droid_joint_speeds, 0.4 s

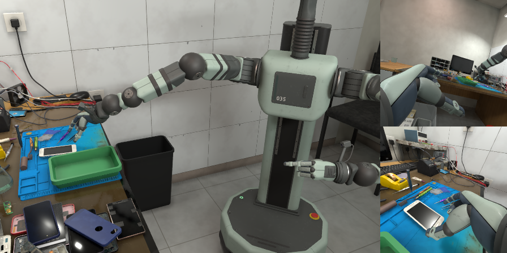R joints 110 17 -44 60 12 -25 111, 538 -691 68, 51 -40 -76, -61 -79 1, 48, tips 12 -2 104, 13 81 104, 5 37 62, -9 34 56. L joints 105 40 21 107 -64 -11 -30, 462 53 91, -20 -95 -22, -87 28 -41, 61, tips 13 11 103, 13 -89 104, 5 -36 63, -8 -33 56. Torso joints 562. Camera 1339 74 622, -83 -33 -45, -38 93 1

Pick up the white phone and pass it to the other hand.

[-0.05, 0.02, 0.02, -0.03, 0.01, 0.01, 0.02, 0.41, 0.000, 0.000, 0.000, 0.000, 0.000, 0.000, 0.000, 0.000, 0.000, 0.000, 0.000, 0.000, 0.00, 0.00, 0.00, 0.00, 0.00, 0.00, 0.00, 0.25, 0.000, 0.000, 0.000, 0.000, 0.000, 0.000, 0.000, 0.000, 0.000, 0.000, 0.000, 0.000, 0.000]
